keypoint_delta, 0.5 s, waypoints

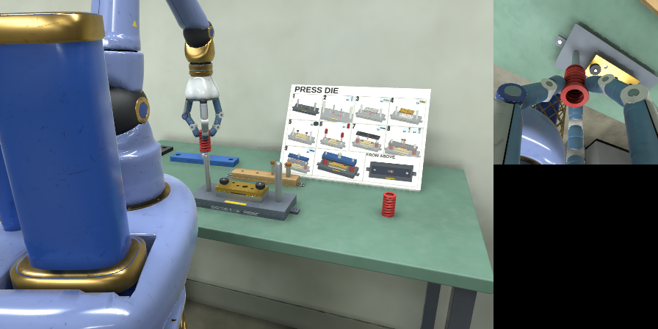R -118 277 1022, 0 100 -1, 93 0 -37, 25, tips 0 -22 146, 18 10 147, -17 10 147. Base. Camera 469, -1 34 94, 100 3 0

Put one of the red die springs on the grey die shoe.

R501553496515500495487500506t500513495i482490490m517491491 B500500500
